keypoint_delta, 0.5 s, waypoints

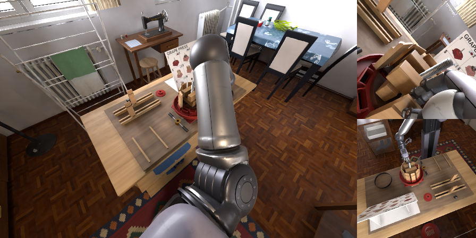R 134 508 543, -4 100 3, -62 -5 78, 4, tips 12 31 104, 20 48 105, 5 49 105, -8 30 53. Base. Head -46 53. Camera 685, 0 80 60, 100 0 0

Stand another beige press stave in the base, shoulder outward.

R499495500505500496497500505t500496500i500504500m500504500r500500500 B500500500
